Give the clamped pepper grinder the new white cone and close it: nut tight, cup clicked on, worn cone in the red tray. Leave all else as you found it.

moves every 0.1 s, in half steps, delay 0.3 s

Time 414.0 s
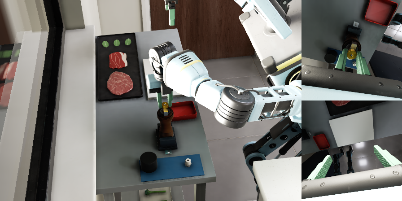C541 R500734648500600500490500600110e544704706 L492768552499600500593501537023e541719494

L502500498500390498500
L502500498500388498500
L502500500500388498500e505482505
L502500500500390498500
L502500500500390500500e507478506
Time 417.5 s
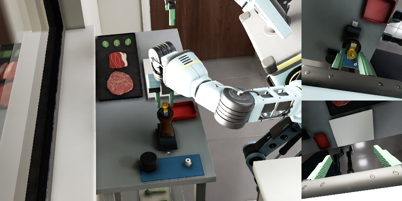C541 R501734648500600500490500600110e544704706 L492768552500600500600500492033e541721494

L500500500500610500500
L500500500500612502500e498510498
L500500500500612502500
L500500500500612500500e498510500
L500502500500612500500
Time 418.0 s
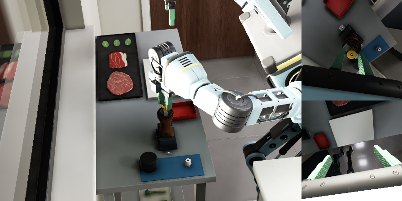C541 R500734648500600500490500600110e544704706 L492768552500600500542500409033e540724494

L500500500500602500500e498510500
L500500500500564500500
hold
L500500500500504500500
L500500500500500500467
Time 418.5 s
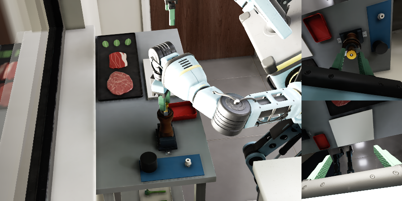C541 R500734648500600500490500600110e544704706 L492768552500600500455500411033e539727494

hold
hold
L500500500
hold
hold
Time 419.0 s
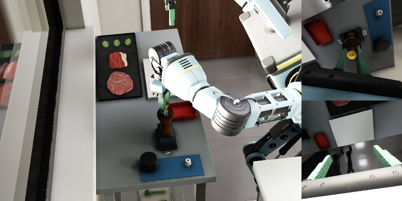C541 R500734648500600500490500600110e544704706 L492768552500600500454500411024e539727494

L500500500500456500500
L500500500500414500500e505490497
L500500500500398500500
L500500500500396500500e504486499
L500500500500396500500
L500500500500396500500
L500500500500396498500e504486501
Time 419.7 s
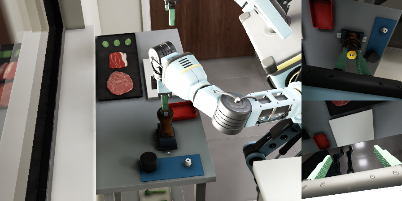C541 R500734648500600500490500600110e544704706 L492768552500600500522500403024e540725494

L500500500500396498500
L500500500500396500500
L500500500500396500500e504486501
L500500500500396498500
L500500500500396498500
